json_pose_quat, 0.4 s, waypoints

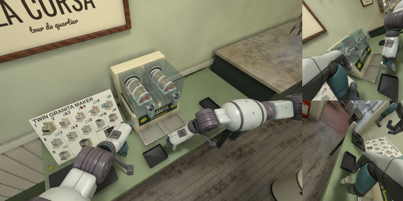R 451 20 81, 20 -6 -98, 26 97 0, 25, tips 22 27 153, 22 89 154, 9 54 93. L 509 252 254, 18 -17 -97, -74 63 -25, 28, tips 24 -24 133, 25 -92 135, 8 -54 92. Base. Camera 189 301 869, 58 -31 -75, -50 -87 -2
{"right": {"position": [0.451, 0.020, 0.081], "rotation": [0.105, 0.130, 0.986, -0.015], "gripper": 0.025, "thumb": [0.022, 0.027, 0.153], "index": [0.022, 0.089, 0.154], "middle": [0.009, 0.054, 0.093]}, "left": {"position": [0.509, 0.252, 0.254], "rotation": [0.048, -0.416, 0.901, -0.116], "gripper": 0.028, "thumb": [0.024, -0.024, 0.133], "index": [0.025, -0.092, 0.135], "middle": [0.008, -0.054, 0.092]}, "base": [0.000, 0.000, 0.000]}

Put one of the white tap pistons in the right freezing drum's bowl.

{"right": {"position": [0.450, 0.020, 0.065], "rotation": [0.105, 0.130, 0.986, -0.014], "thumb": [0.022, 0.026, 0.153]}, "left": {"position": [0.509, 0.252, 0.255], "gripper": 0.029, "index": [0.025, -0.092, 0.134]}}
